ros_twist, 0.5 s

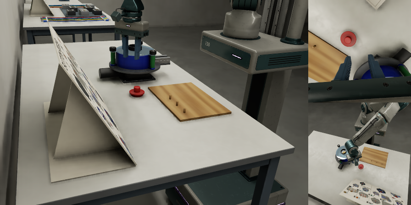R 550 19 141, 0 -1 -100, 64 -77 0, 36. Base. Camera 897 981 431, -38 -82 -42, -92 40 4

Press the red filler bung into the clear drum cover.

twist: {linear: {x: -0.010, y: 0.071, z: -0.119}, angular: {x: 0.00, y: 0.00, z: 0.64}}
gripper: {position: 0.036}
cmd_vel: {linear: {x: 0.000, y: 0.000}, angular: {z: 0.000}}
